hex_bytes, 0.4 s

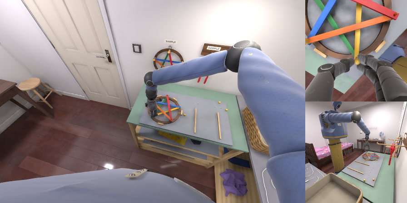R -6 805 516, 1 100 0, 34 0 -94, 5, tips 0 -15 177, 15 13 179, -15 13 178. Base. Camera 888, 0 78 62, 100 0 0

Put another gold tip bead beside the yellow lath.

80380480B800800800FFF800800800800800800800800800800801803
